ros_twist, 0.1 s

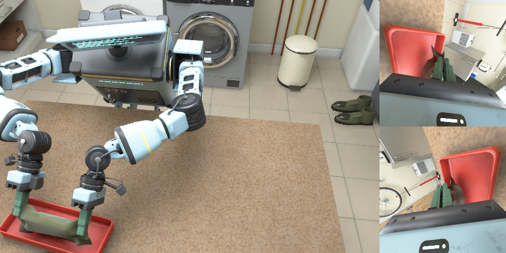R 720 -178 90, 72 -13 -68, -67 12 -73, 3. L 756 27 90, 72 -11 -68, 68 -11 73, 5. Base. Camera 1213 380 995, -71 -8 -70, -12 99 1

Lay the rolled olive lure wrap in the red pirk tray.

right_twist: {linear: {x: -0.031, y: 0.007, z: -0.080}, angular: {x: 0.11, y: 0.23, z: 0.00}}
right_gripper: {position: 0.000}
left_twist: {linear: {x: -0.030, y: 0.004, z: -0.079}, angular: {x: 0.08, y: 0.26, z: 0.00}}
left_gripper: {position: 0.005}
cmd_vel: {linear: {x: 0.000, y: 0.000}, angular: {z: 0.00}}
